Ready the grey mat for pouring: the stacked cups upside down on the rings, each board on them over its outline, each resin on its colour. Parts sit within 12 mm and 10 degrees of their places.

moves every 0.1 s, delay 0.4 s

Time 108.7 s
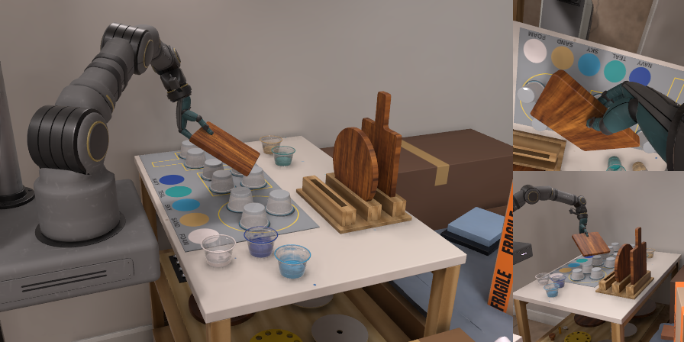C523 R469613578586547482453588506009t512528605i520549605m506550605e438546512

R504526525504474478500
R504524522504477480500
R504519518504480484500
R503512511503487489500
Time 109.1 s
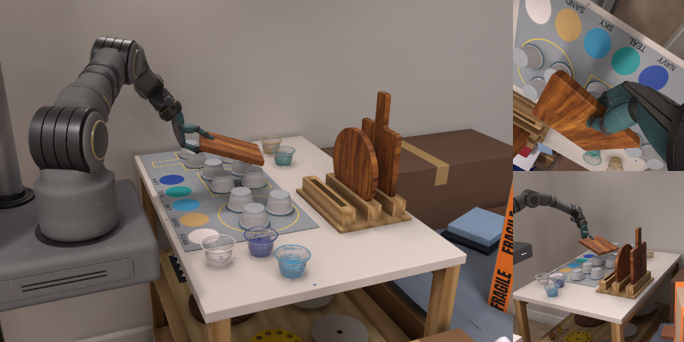C523 R469620586596527504473596495009t512528605i520549605m506550605e432552516

hold
R501502502
Rt506531485i498487495
hold
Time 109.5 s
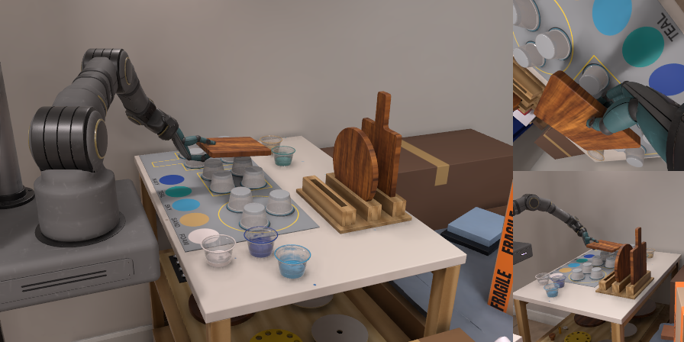C523 R470627595595504532497600495009t512528605i520549605m506550604e426558517

R501499499
hold
hold
R502498499501499499500
